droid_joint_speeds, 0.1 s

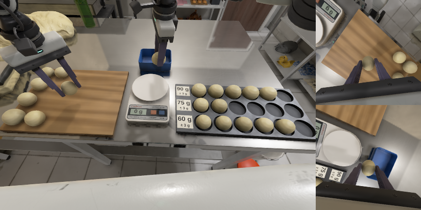R joints 106 8 -110 59 -69 76 -49, 602 -41 87, 13 7 -99, 98 11 14, 53. L joints 117 53 -115 102 -76 84 -93, 461 283 82, 0 1 -100, -67 74 1, 47. Torso joints 282. Base. Head -4 56. Camera 141 -5 419, 56 -4 -83, -7 -100 0

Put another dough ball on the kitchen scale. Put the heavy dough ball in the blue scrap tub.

[-0.20, -0.08, -0.01, -0.69, -0.05, -0.17, 0.13, 0.61, -0.16, -0.60, 0.15, -0.09, 0.08, -0.10, 0.67, 0.65, 0.000, 0.000, 0.000, 0.00, 0.00, 0.00]
